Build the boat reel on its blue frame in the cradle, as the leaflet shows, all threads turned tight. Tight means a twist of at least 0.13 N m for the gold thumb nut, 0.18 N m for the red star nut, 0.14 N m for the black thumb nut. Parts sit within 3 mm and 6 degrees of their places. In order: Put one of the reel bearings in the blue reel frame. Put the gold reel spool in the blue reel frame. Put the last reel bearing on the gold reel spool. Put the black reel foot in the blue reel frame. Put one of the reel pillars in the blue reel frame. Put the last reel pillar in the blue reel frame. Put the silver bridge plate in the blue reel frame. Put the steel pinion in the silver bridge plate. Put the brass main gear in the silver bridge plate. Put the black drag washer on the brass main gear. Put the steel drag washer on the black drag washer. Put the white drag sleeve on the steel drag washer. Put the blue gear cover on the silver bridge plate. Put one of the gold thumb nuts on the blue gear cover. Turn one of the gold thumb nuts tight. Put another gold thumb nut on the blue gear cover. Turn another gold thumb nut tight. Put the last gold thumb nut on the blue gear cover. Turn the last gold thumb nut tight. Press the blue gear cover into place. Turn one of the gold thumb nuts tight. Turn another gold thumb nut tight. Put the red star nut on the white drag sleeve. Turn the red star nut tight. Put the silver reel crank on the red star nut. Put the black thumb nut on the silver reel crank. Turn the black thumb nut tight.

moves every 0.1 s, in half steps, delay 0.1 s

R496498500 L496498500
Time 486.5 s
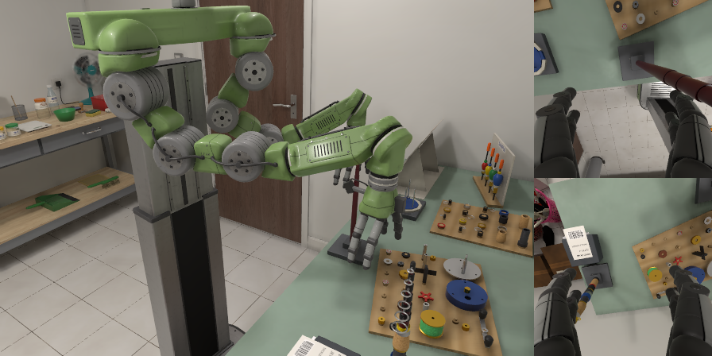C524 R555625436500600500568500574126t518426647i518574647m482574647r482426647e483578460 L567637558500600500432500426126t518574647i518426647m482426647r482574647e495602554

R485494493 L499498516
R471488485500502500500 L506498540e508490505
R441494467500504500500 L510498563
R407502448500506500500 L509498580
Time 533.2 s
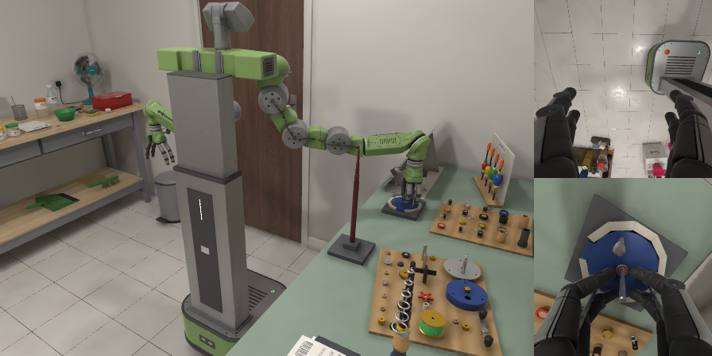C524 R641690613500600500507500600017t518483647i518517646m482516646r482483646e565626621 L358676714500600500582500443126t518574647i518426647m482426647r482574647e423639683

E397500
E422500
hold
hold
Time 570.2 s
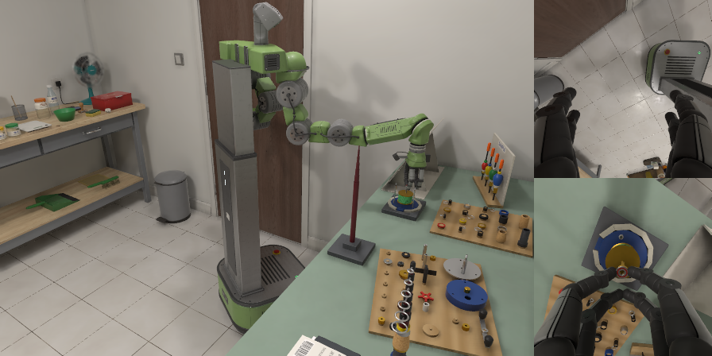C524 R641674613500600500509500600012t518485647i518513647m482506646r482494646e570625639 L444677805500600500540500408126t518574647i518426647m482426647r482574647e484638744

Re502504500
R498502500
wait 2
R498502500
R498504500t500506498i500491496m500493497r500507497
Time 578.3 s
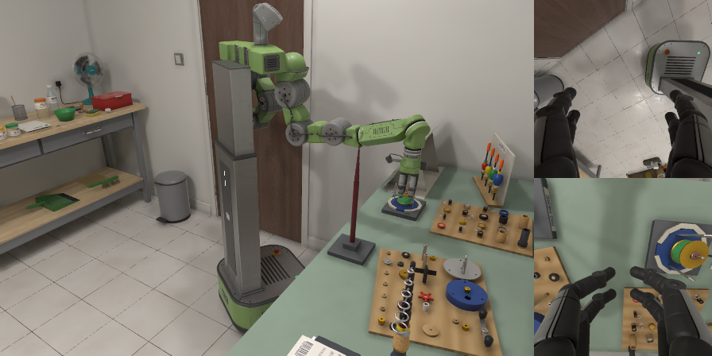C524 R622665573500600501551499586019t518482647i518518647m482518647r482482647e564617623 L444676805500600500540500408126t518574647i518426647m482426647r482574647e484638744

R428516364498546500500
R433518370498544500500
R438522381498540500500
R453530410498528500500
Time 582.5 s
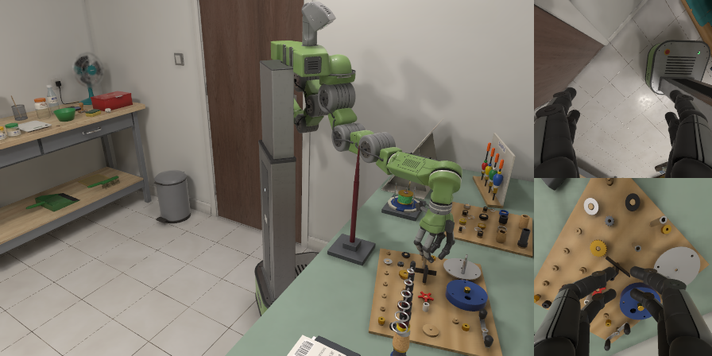C524 R617674495500600500593500538019t518482647i518518647m482518647r482482647e588615567 L519677792500600500520500402126t518574647i518426647m482426647r482574647e545638724

R500472500e500472500 L499474503e500472500
R499466503e500468500 L499472503e500468500
R497476505e500478500 L499482503e499478498
R499490503
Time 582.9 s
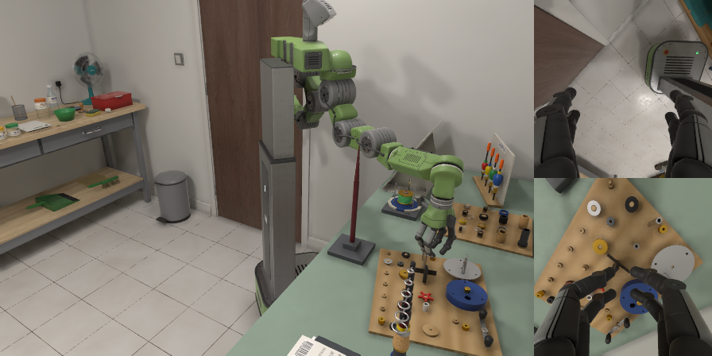C524 R617669495500600500593500538019t518482647i518518647m482518647r482482647e588609567 L519671792500600500520500402126t518574647i518426647m482426647r482574647e545632724

hold
hold
hold
hold
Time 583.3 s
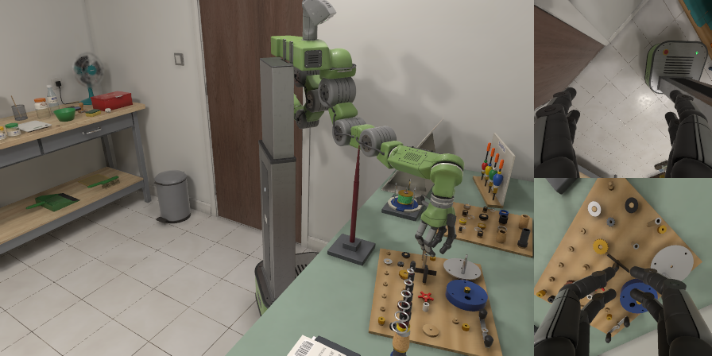C524 R617669495500600500593500538019t518482647i518518647m482518647r482482647e588609567 L519671792500600500520500402126t518574647i518426647m482426647r482574647e545632724

R497490503498486501500
R497484505497468499500
R497488505497440497500
R497500505497416497500
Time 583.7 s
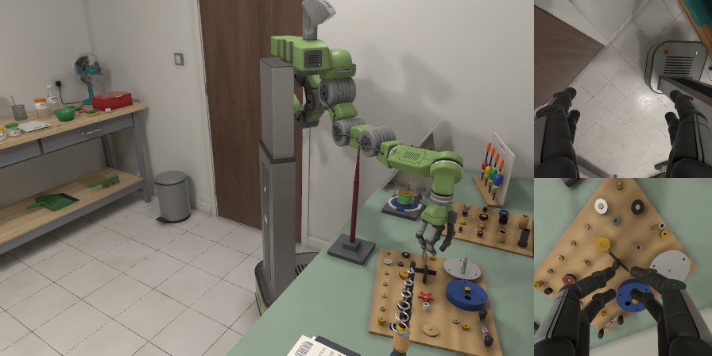C524 R617667495501600499582500558019t518482647i518518647m482518647r482482647e588610568 L519671792500600500520500402126t518574647i518426647m482426647r482574647e545632724

R497506505496398495500
R497510505496390493500
R496510506496386493500
R496510506498386492500
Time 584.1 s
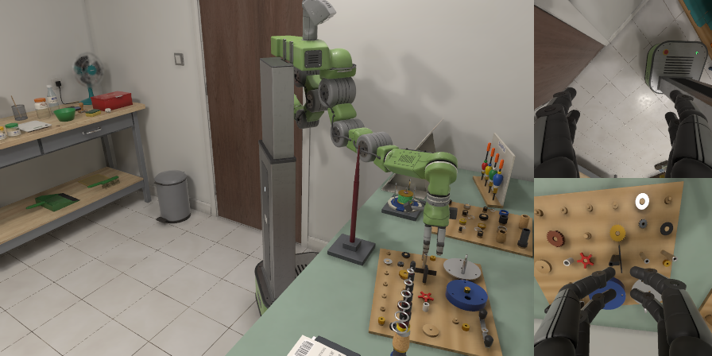C524 R616669496505600498529500596019t518482647i518518647m482518647r482482647e586615569 L519671792500600500520500402126t518574647i518426647m482426647r482574647e545632724

R497508503499386492500
R497508503502388493500
R497512505503392495500
R497514503503402495500
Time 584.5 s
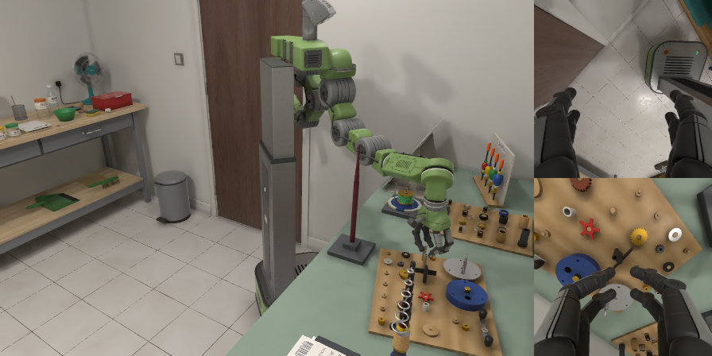C524 R616672497509599507443500582019t518482647i518518647m482518647r482482647e585617565 L519671792500600500520500402126t518574647i518426647m482426647r482574647e545632724

R497522503503426495500
R499526503501452497500
R499520504500476500500
hold
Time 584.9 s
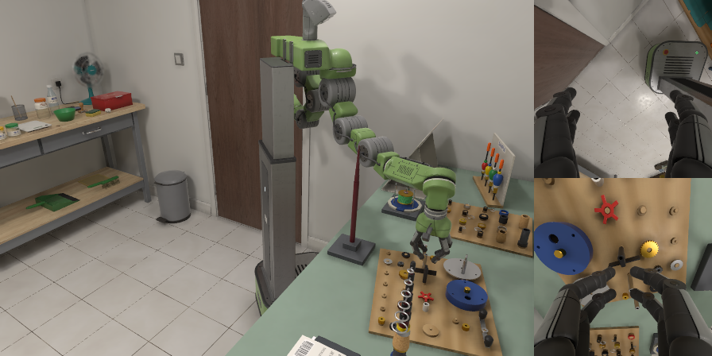C524 R616676497508599512416500554019t518482647i518518647m482518647r482482647e586617563 L519671792500600500520500402126t518574647i518426647m482426647r482574647e545632724

hold
hold
hold
R500508500
R500518500
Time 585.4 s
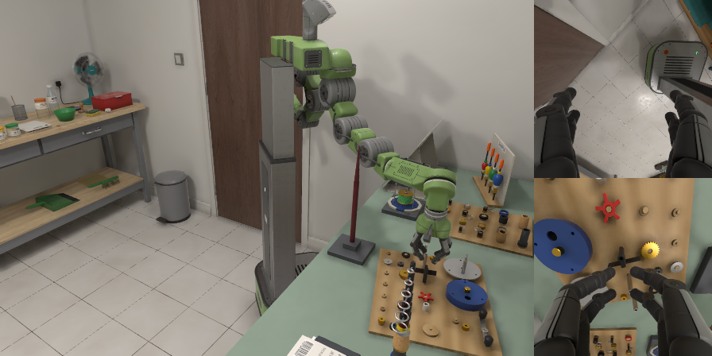C524 R616677497507599511415500553019t518482647i518518647m482518647r482482647e586617563 L519671792500600500520500402126t518574647i518426647m482426647r482574647e545632724

R500528500
R500530500
R500524500
R498514501t500503500i500497500m500497500r500503500
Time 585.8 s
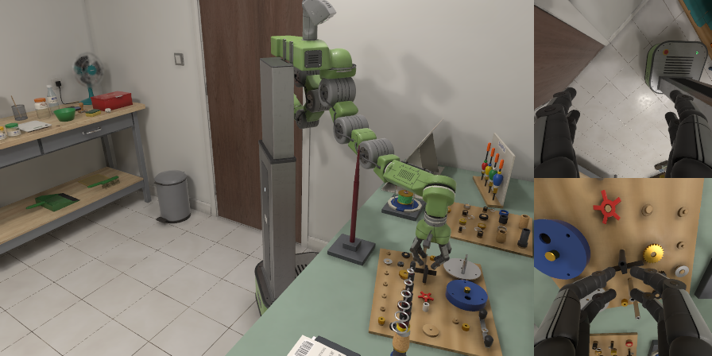C524 R616683497507599512416500554019t518482647i518518647m482518647r482482647e586620563 L519671792500600500520500402126t518574647i518426647m482426647r482574647e545632724

R499504503t500505500i500495500m500495500r500506500e498518501 Le500498500
Rt500505500
Rt500505500i500495500m500495500r500506500
Rt500505500i500495500m500495500r500506500
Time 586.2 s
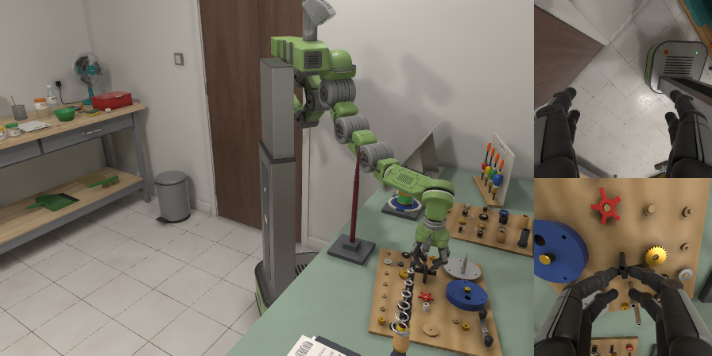C524 R616684497507599511416500554012t518486647i518514647m482515647r482486647e586622563 L519671792500600500520500402126t518574647i518426647m482426647r482574647e545632724

Rt500505500i500495500m500495500r500506500
Rt500503500i500498500m500495500r500506500
Rt500500499i500500499m500495500r500506500
Rt500499499m500495500
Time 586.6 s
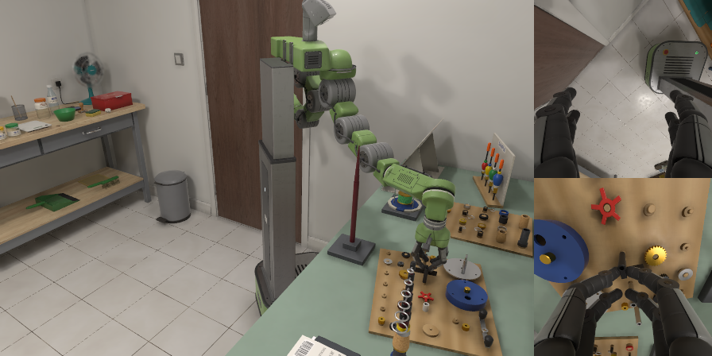C524 R616684497507599511416500554005t518490647i518512647m482509647r482492647e586622563 L519671792500600500520500402126t518574647i518426647m482426647r482574647e545632724

Rt500506497i500491496m500494497r500507496
Rt500512496i500483494m500487493r500514492
Rt500516493i500478490m500481489r500519488
Rm500482490
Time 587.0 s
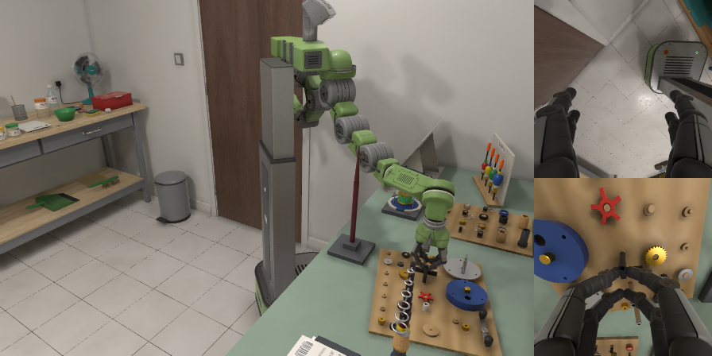C524 R616684497507599511416500554004t518491646i518511646m482507646r482495646e586622563 L519671792500600500520500402126t518574647i518426647m482426647r482574647e545632724

Rr500518490
hold
hold
R498476501
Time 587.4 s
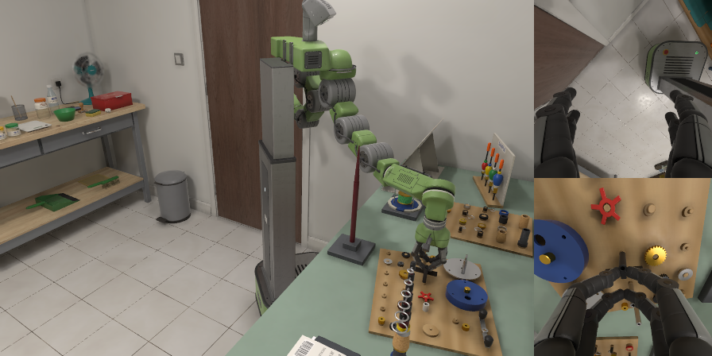C524 R616684497507599511416500554002t518492646i518510646m482506646r482496646e586622563 L519671792500600500520500402126t518574647i518426647m482426647r482574647e545632724

R499450504
R507422517499502498500
R516412537502504499500
R532424567502506499500e510502539
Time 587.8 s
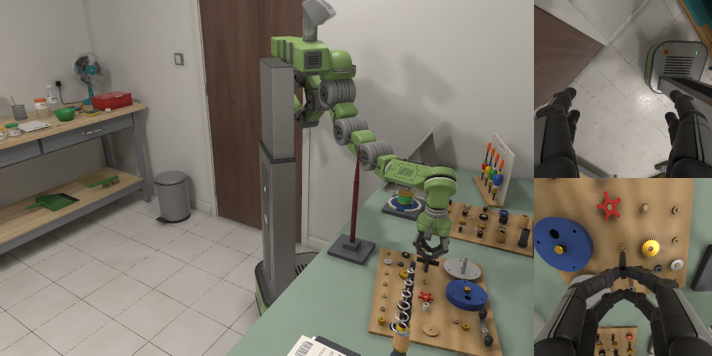C524 R617673499508599511416501554002t518492646i518510646m482506646r482496646e586621564 L519671792500600500520500402126t518574647i518426647m482426647r482574647e545632724

R545450595502508499500
R552474609502510499500
R551486606503510501500
R541498581503506501500
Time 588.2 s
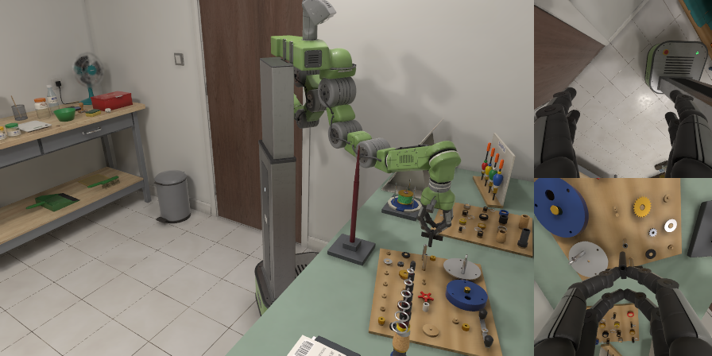C524 R627663520509599510420501560002t518492646i518510646m482506646r482496646e588623580 L519671793500600500520500402126t518574647i518426647m482426647r482574647e545632724

R525506553503504501500
R512508525
R503504510
hold
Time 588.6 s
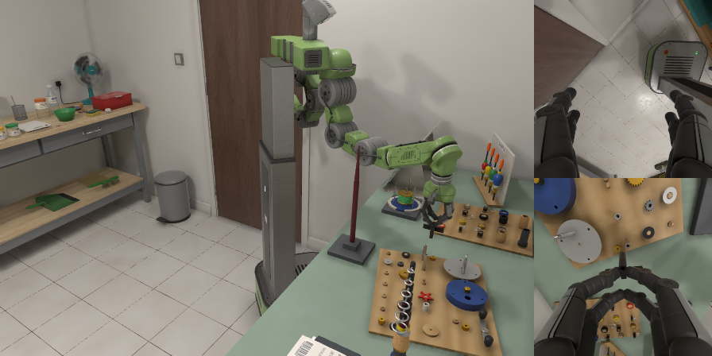C524 R631664527508599510421500562002t518492646i518510646m482506646r482496646e589625585 L519671792500600500520500402126t518574647i518426647m482426647r482574647e545632724

R499498503502500499500
Re494468508
Re494472508
Re495472510
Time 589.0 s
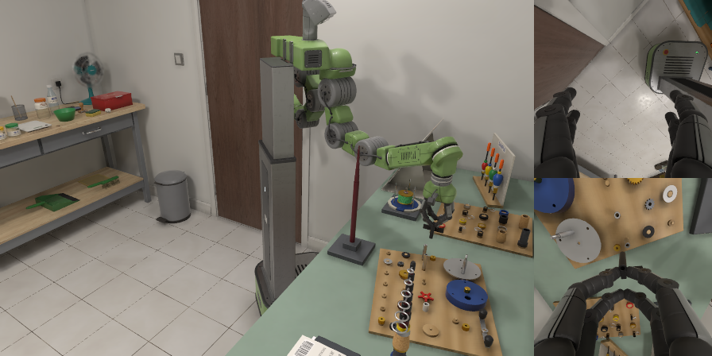C524 R631664527508599511421500562002t518492646i518510646m482506646r482496646e589624584 L519671792500600500520500402126t518574647i518426647m482426647r482574647e545632724

Re495472510
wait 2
B497500503
B489500511
B478500523
B466500534
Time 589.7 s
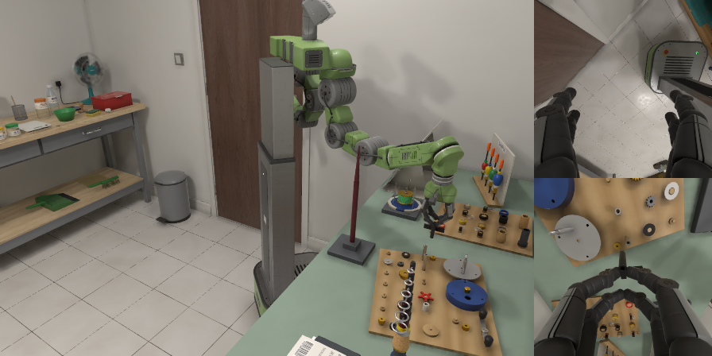C524 R632665529508599511419499559002t518492646i518510646m482506646r482496646e588624585 L513671791499600500523500403126t518574647i518426647m482426647r482574647e539632724

R487496499499500498500 B455500545
R490496501 B446500553
B440500560
B436500564
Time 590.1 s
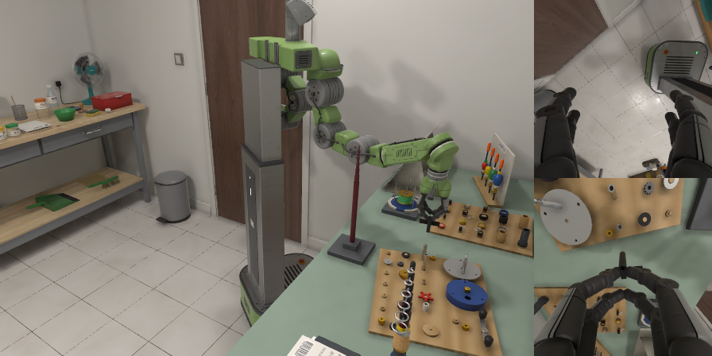C524 R630664540507599512412500547002t518492646i518510646m482506646r482496646e579625589 L474671782500600500537500407126t518574647i518426647m482426647r482574647e511632719

B435499566
B437498564
R500500498 B441499560
B447500554
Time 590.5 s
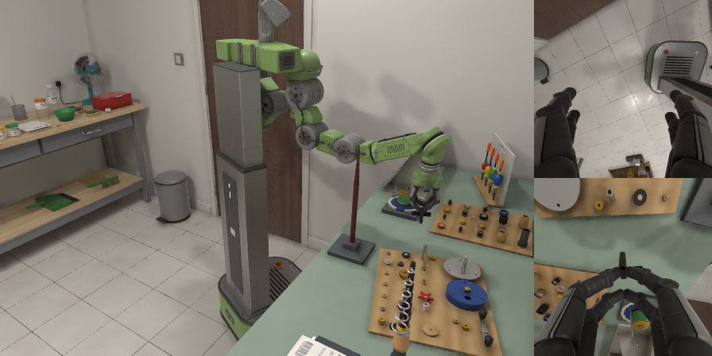C524 R628664553505599513405500531002t518492646i518510646m482506646r482496646e572625592 L434671765500600500552500414126t518574647i518426647m482426647r482574647e485632711

B455500546
B464500536
B475500525
B488500512
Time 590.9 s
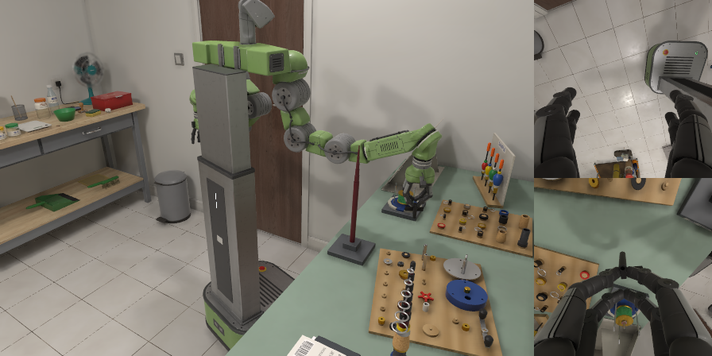C524 R625664561503599514402500519002t518492646i518510646m482506646r482496646e563625594 L406671747500600500562500422126t518574647i518426647m482426647r482574647e462632699

hold
hold
hold
hold
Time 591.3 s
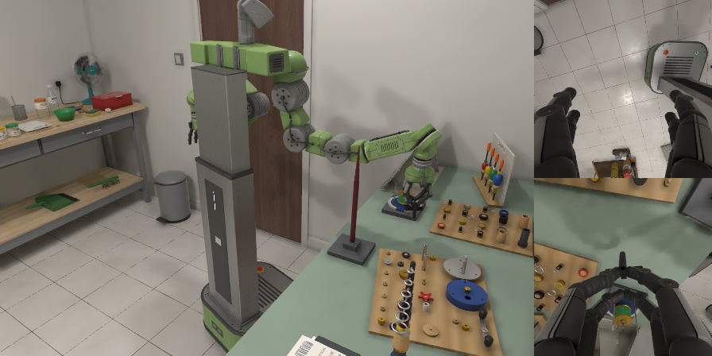C524 R626665563502599514402500518002t518492646i518510646m482506646r482496646e562625594 L405671746500600500563500422126t518574647i518426647m482426647r482574647e458632697

hold
R499476516500504500500
R509458540500510500500
R525456577500518500500
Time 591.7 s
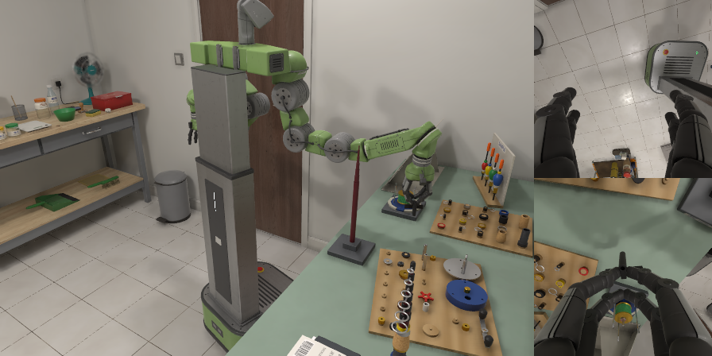C524 R626662564503599514402500520002t518492646i518510646m482506646r482496646e562624595 L404671746500600500563500422126t518574647i518426647m482426647r482574647e458632697

R536464610500526500500
R542468631500532500500
R545472640500534500500
R545478640502534500500
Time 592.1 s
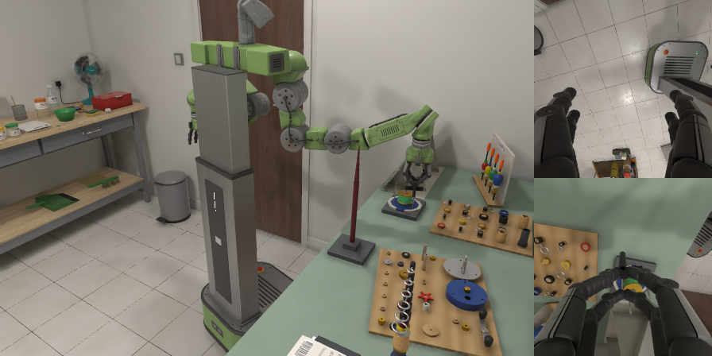C524 R634655587506599512408500539002t518492646i518510646m482506646r482496646e562619604 L404671746500600500563500422126t518574647i518426647m482426647r482574647e458632697

R545484640502534500500
R542492633502532498500
R538500622502530498500
R529510590502522498500
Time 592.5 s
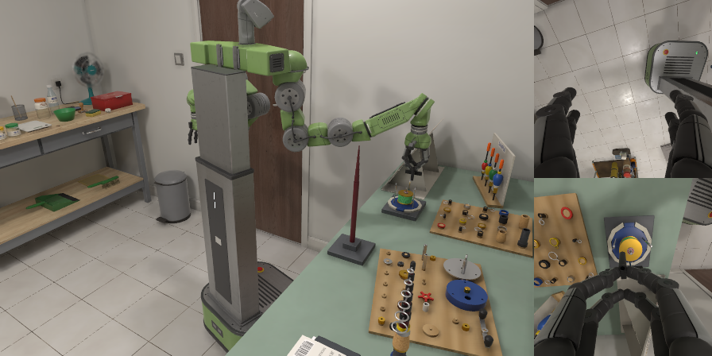C524 R643652616508599511420500559002t518492646i518510646m482506646r482496646e565616616 L404671746500600500563500422126t518574647i518426647m482426647r482574647e458632697

R518516558500514500500
R506516525
R501510506500502498500
hold
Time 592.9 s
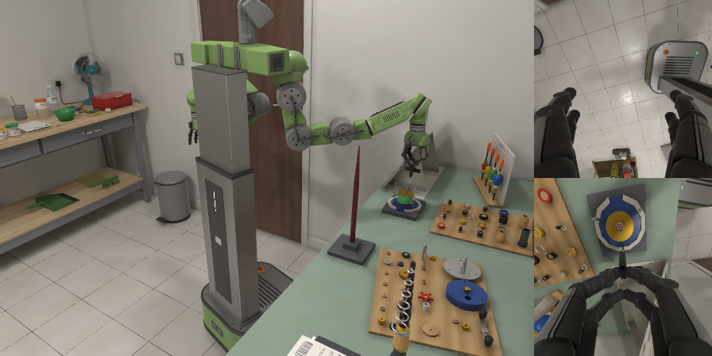C524 R647656627509599510425500566002t518492646i518510646m482506646r482496646e568617622 L404671746500600500563500422126t518574647i518426647m482426647r482574647e458632697

R496500497
hold
hold
R497502504502496500500
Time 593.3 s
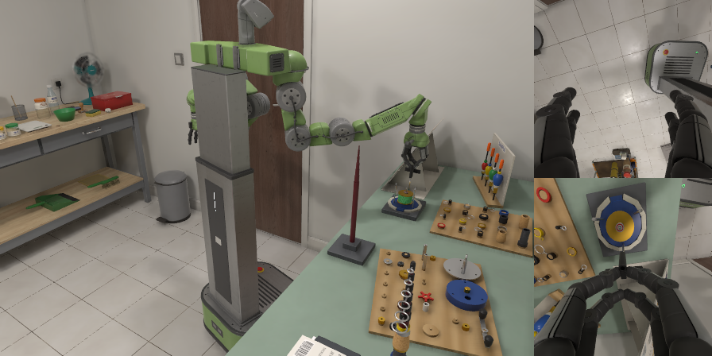C524 R647656627510599510425501566002t518492646i518510646m482506646r482496646e567617622 L404671746500600500563500422126t518574647i518426647m482426647r482574647e458632697

R497506506502492500500
R495510503500492500500
R496510501
R498510500500500500500
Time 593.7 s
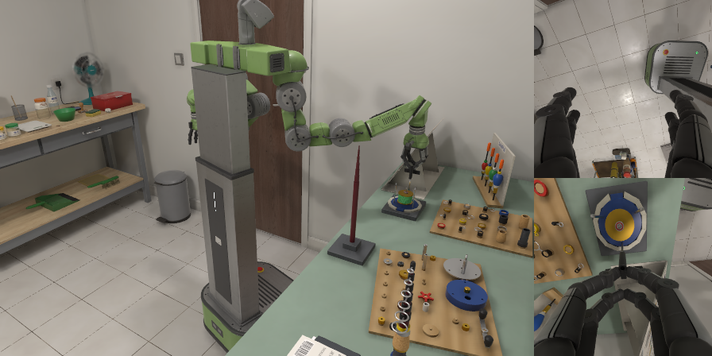C524 R647658627509599511422500563002t518492646i518510646m482506646r482496646e567619622 L404671746500600500563500422126t518574647i518426647m482426647r482574647e458632697

R498506500
hold
hold
hold
hold
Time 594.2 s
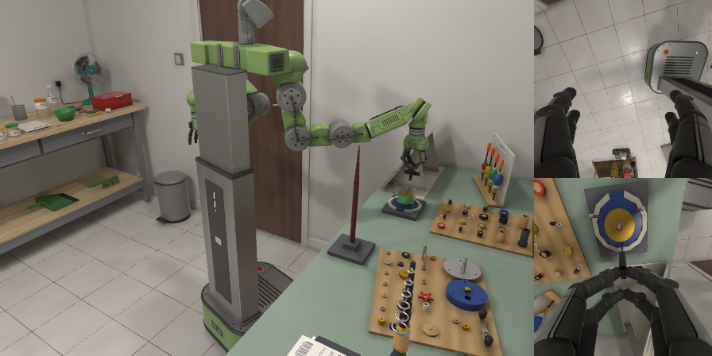C524 R647659627509599511423500563002t518492646i518510646m482506646r482496646e567619622 L404671746500600500563500422126t518574647i518426647m482426647r482574647e458632697

hold
R496498499
hold
hold
R498514498
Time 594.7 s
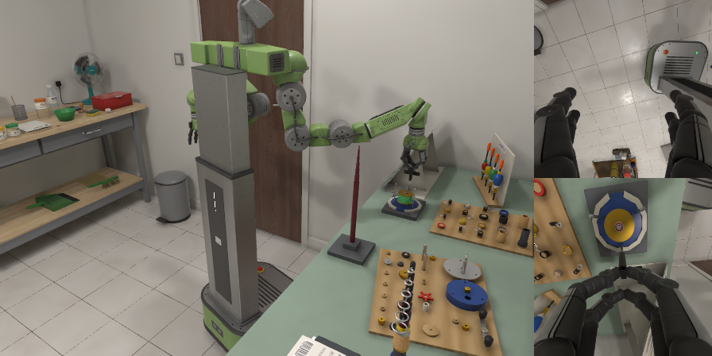C524 R647659627509599511423500563002t518492646i518510646m482506646r482496646e567619622 L404671746500600500563500422126t518574647i518426647m482426647r482574647e458632697

R498534498
R496554499
R498566500
R496574499
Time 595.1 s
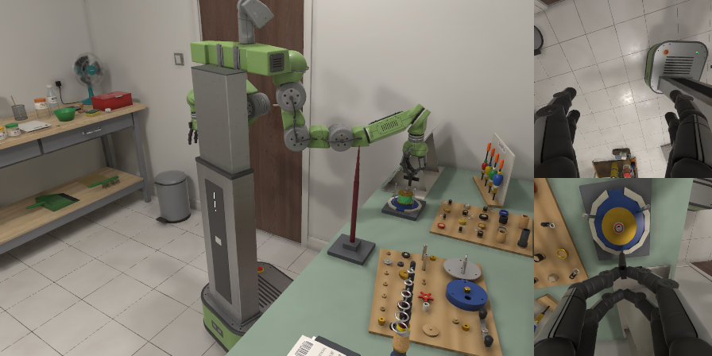C524 R647667627509599511423500563002t518492646i518510646m482506646r482496646e567623622 L404671746500600500563500422126t518574647i518426647m482426647r482574647e458632697

R496572499
R496550499
R496526499t500510495i500484492m500487493r500513493
R496508499t500503499i500494498m500495498r500505498
